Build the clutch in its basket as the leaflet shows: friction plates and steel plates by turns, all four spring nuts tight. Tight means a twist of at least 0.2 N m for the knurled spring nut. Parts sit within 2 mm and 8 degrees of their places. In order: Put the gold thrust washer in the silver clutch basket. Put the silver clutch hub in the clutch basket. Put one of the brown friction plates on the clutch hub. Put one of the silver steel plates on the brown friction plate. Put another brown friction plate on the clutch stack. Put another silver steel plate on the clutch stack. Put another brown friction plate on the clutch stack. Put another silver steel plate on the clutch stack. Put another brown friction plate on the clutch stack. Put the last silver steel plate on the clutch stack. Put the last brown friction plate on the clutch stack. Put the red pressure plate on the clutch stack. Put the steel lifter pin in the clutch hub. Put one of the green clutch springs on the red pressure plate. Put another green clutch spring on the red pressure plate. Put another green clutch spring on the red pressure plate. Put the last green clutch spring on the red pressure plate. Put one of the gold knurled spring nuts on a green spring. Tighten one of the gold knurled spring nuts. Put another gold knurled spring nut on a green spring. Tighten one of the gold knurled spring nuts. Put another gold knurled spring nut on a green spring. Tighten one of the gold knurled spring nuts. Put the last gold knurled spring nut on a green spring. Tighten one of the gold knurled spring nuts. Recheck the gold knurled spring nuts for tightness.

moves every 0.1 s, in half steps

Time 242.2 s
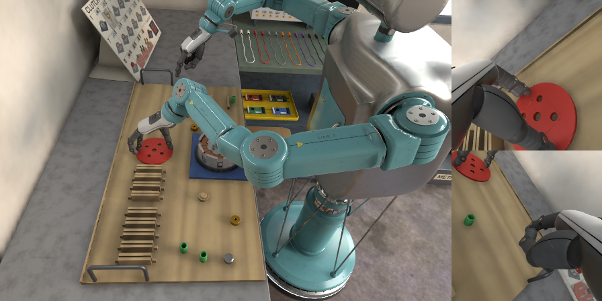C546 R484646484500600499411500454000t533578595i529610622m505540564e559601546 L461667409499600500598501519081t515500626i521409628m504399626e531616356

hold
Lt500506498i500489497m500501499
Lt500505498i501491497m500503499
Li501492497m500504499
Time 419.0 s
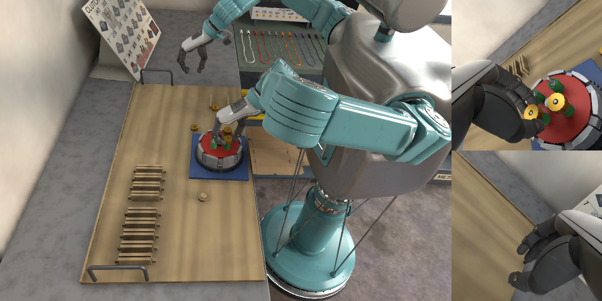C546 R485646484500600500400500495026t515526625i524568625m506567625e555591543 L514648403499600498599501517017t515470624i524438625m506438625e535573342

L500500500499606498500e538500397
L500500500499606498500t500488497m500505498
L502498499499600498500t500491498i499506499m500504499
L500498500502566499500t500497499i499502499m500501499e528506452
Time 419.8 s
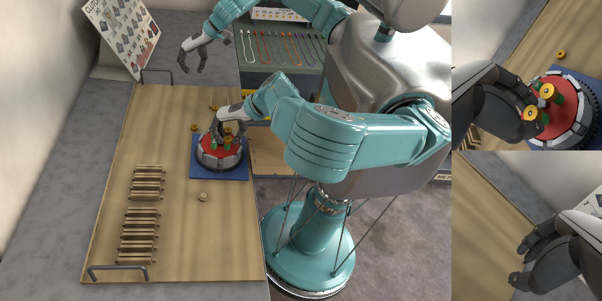C546 R485646484500600500400500495026t515526625i524568625m506567625e555591543 L515648403499600499595500469021t515472624i524436626m506436625e541574326

L499502498500394503500e459490599
L499502498501392502500
L500500500501392502500t500496500i500505499m500502500
L500502500500394500500t500494500i499507499m500505500e476516588
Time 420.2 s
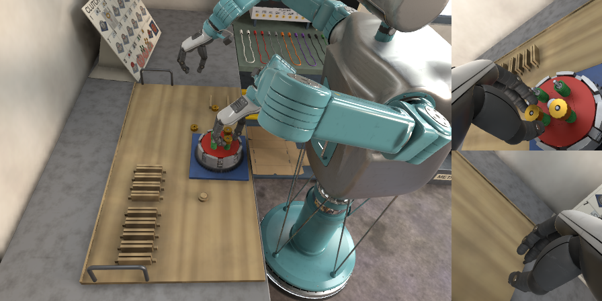C546 R485646484500600500400500495026t515526625i524568625m506567625e555590543 L514648402499600500584501554021t515472624i524437625m506436625e534574346

L500500500500402500500
L500500500498436501500t501500500i499499500m500505500
L500500500497480500500t502495499i499502500m500501500
L500500500499536498500t502490498i499504499m500503499
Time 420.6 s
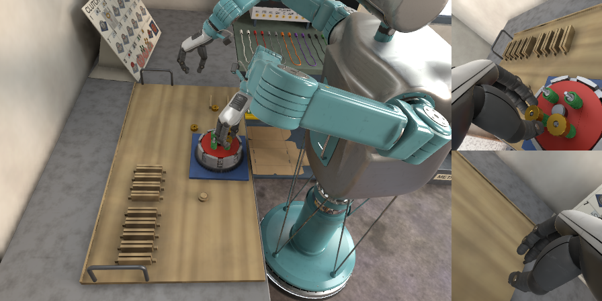C546 R485646484500600500400500495026t515526625i524568625m506567625e555591543 L514648402499600498559502581019t514472625i524437626m506438626e532577356

L500500500499582498500t502486496i499507498m500504497e511482447
L500500500500602500500t501488497m500504498
L500500500499606498500t501488497m500504498e524486409
L500500500499606498500t501487496i499507498m500505498
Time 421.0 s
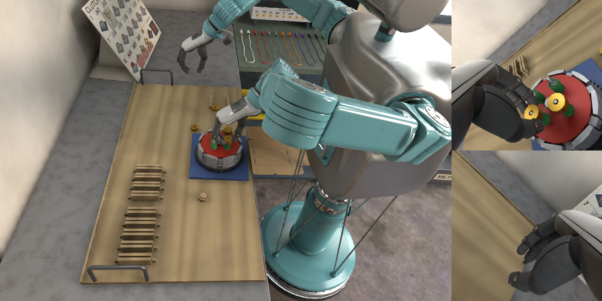C546 R485646484500600500400500495026t515526625i524568625m506567625e555591543 L514648403499600498599501517017t515470625i524438626m506438625e535574342

L500500500499606498500t501486496e538502400
L500500500500606497500
L500500500500600497500t500490497i499506498m500504498e543506419
L500500500500564500500t500497499i500502499m500501499
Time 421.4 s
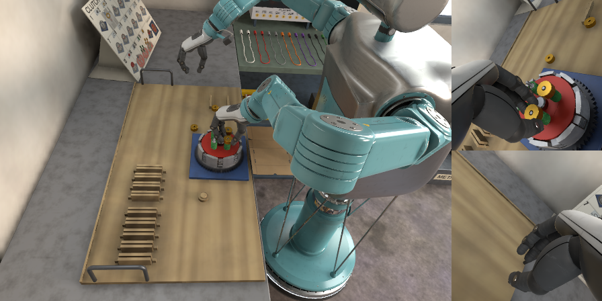C546 R485646484500600500400500495026t515526625i524568625m506567625e555590543 L514648402499600498584500446017t515470624i524437626m506438625e543575323

L500498500501526502500t500501500i500499500m500499500
L500500500502506499500t500501500i500499500m500499500
Lt500502500i500498500m500498500
L500500500t500502500i500498500m500498500
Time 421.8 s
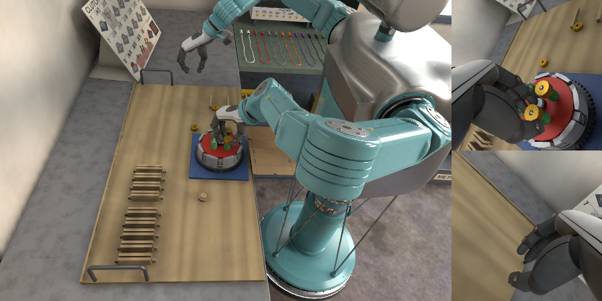C546 R485646484500600500400500495026t515526625i524568625m506567625e555590543 L514648403499600499581500442022t515472624i524435626m506436625e545575320

Lt500503500i500497500m500497500
L500500500500492500500t500501500
L500500500500456500500m500498500
L500500500500418500500e466492560
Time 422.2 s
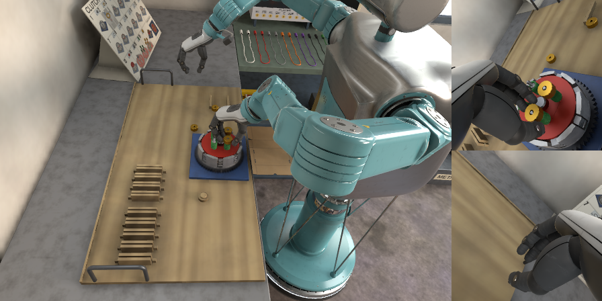C546 R485646484500600500400500495026t515526625i524568625m506567625e555590543 L515648402499600499592500460026t515474624i524433626m506433625e543575322

L500500500501398502500
L499502498500392503500e458494601
L499504498501392502500
L500500500498394501500t501496500i500504500m500502500e469506599
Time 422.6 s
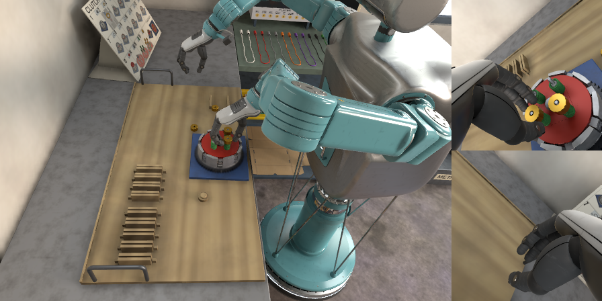C546 R485646484500600500400500495026t515526625i524568625m506567625e555591543 L514648402499600500593501537026t515474624i524433626m506433625e535574341

L500500500498394501500t501494500i500506500m500505500
L501500502500400503500i500506500e484514572
L500502500500434500500t501500499i500507499m500505500
L498500501499480498500i499501499m500505500
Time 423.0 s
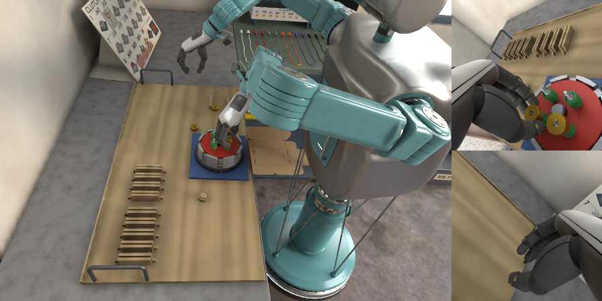C546 R485646484501600500400501495026t515526625i524568625m506567625e555591543 L514648403499600499559502581019t514472625i525438626m506438625e532577356

L500498500500538500500t501493498i499503499m500501499
L502500499500582500500t501486497i499504499m500502498
L500500500499602498500t501484497i499507499m500503498e519480428
L500500500499606498500i499508498m500505498
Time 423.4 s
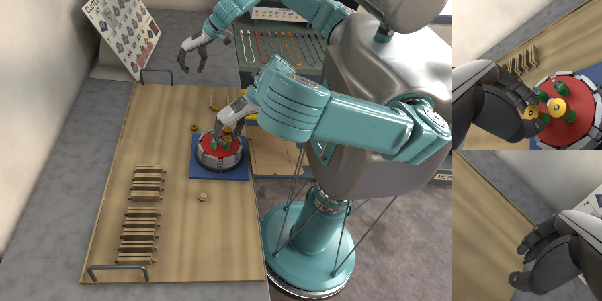C546 R485646484500600500400500495026t515526625i524568625m506567625e555591543 L514648403499600499593501536017t515470624i524438626m506438625e534575346

L500500500499606498500t500486496e531496401
L499500498499606498500i498508497m500506497
L500500500499606498500e543506404
L502500499500600500500t501490497i499506498m500505498
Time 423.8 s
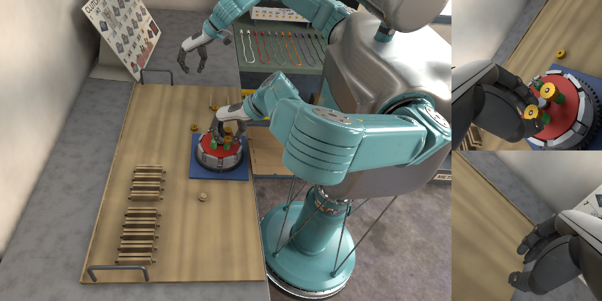C546 R485646484500600500400500495026t515526625i524568625m506567625e555591543 L515648403499600498591500459017t515470624i524438626m507438625e541575326

L500500500502564499500t500497500i500502500m500501500
L499498498502518499500t500501500i501500500m500499500
L500500500502462499500t500501500i500499500m500499500e488492523
L500500500500418500500t500502500i500498500m500498500
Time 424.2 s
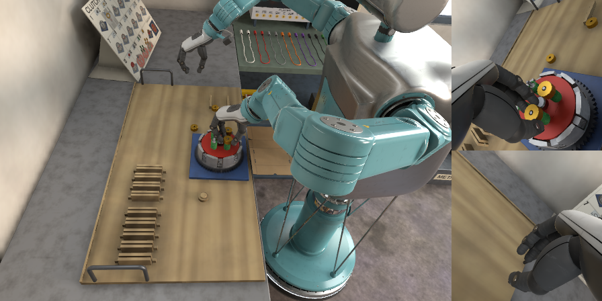C546 R485646484500600500400500495026t515526625i524568625m506567625e555591543 L515648402499600499592500461020t515472625i525436626m507436625e543575322

L500500500501398502500t500502500i499498500m500498500
L499502498501394502500t500503500i500497500m500497500e459494599
L499502498501394502500t500502500m500497500
L498500501500394503500t501495500i499506499m500503500
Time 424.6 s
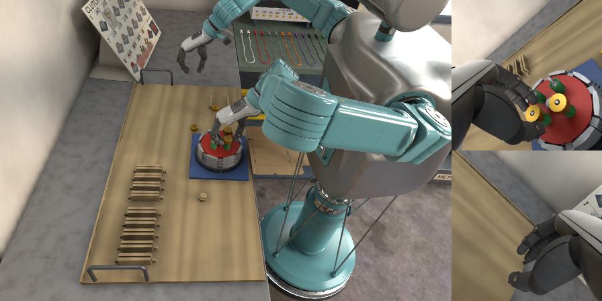C546 R485646484500600500400500495026t515526625i524568625m506567625e555590543 L514648402499600500593501536026t515474625i525434626m507433625e535574341

L501502502500394500500t501493500i499508499m500505500e476516588
L501502502500400500500t500496500m500505500
L500500500498434501500t501500500i499501500m500505500
L500500500498480501500t501497499i499502499m500501499
